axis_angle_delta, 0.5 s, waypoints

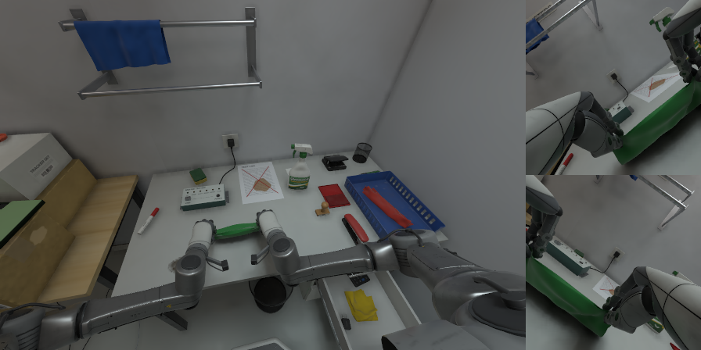R 553 -94 808, 47 4 -88, 88 7 47, 0, tips 17 39 135, 27 53 136, 7 56 137, -11 52 131. L 555 98 807, 47 -4 -88, -87 9 -48, 0, tips 17 -40 135, 26 -54 136, 6 -54 136, -11 -52 132. Base. Head -11 43. Camera 136 -16 1475, 72 -15 -68, -20 -98 0

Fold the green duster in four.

right position: -3.5 0.1 -2.2; rotation: 0.09 -1.00 0.00 2.9; thumb: 0.4 3.2 -1.4; index: -0.7 -1.8 -0.8; middle: -0.2 -1.3 -0.7; ring: 0.0 0.0 0.0
left position: -3.5 0.1 -2.3; rotation: -0.14 -0.99 0.02 2.7; thumb: 0.4 -3.2 -1.5; index: -0.6 1.9 -0.9; middle: 0.0 1.1 -0.6; ring: 0.0 0.0 0.0
base: 0.0 0.0 0.0
